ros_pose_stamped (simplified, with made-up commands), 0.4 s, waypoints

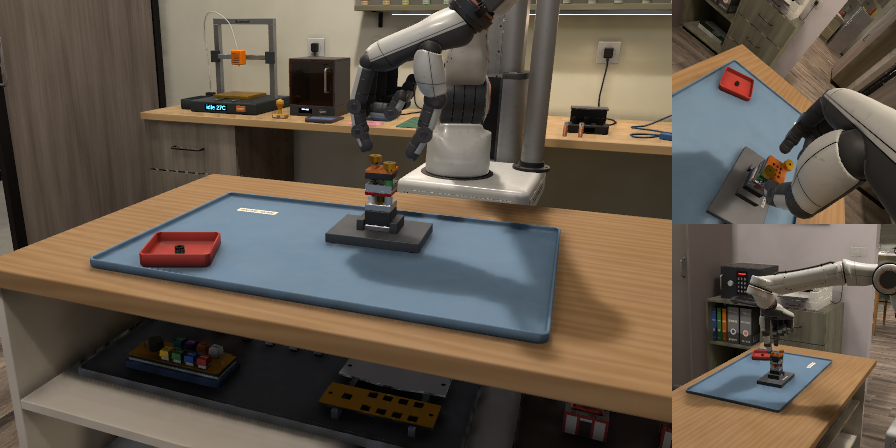R 674 47 155, 0 -10 -99, 13 -99 10, 27, tips 21 33 176, 21 100 178, 9 62 105, -14 57 93, -30 56 84. Base. Camera 1500 342 312, -87 -40 -30, -42 91 1
pose: {position: {x: 0.6737, y: 0.0466, z: 0.1554}, orientation: {x: 0.997, y: 0.064, z: -0.003, w: 0.051}}
gripper: {position: 0.0271}
thumb: {thumb_x: 0.0213, thumb_y: 0.0325, thumb_z: 0.1763}
index: {index_x: 0.0212, index_y: 0.1004, index_z: 0.1781}
middle: {middle_x: 0.0092, middle_y: 0.0615, middle_z: 0.1049}
ring: {ring_x: -0.0144, ring_y: 0.0569, ring_z: 0.0934}
little: {little_x: -0.0303, little_y: 0.0559, little_z: 0.0841}
base: {forward: 0.0000, left: 0.0000, turn_left: 0.000}

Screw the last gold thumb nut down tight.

pose: {position: {x: 0.6645, y: 0.0367, z: 0.1580}, orientation: {x: 0.954, y: 0.299, z: -0.003, w: 0.036}}
gripper: {position: 0.0270}
thumb: {thumb_x: 0.0209, thumb_y: 0.0321, thumb_z: 0.1763}
index: {index_x: 0.0216, index_y: 0.1002, index_z: 0.1775}
middle: {middle_x: 0.0091, middle_y: 0.0619, middle_z: 0.1050}
ring: {ring_x: -0.0146, ring_y: 0.0575, ring_z: 0.0936}
little: {little_x: -0.0302, little_y: 0.0559, little_z: 0.0842}
base: {forward: 0.0000, left: -0.0001, turn_left: 0.000}
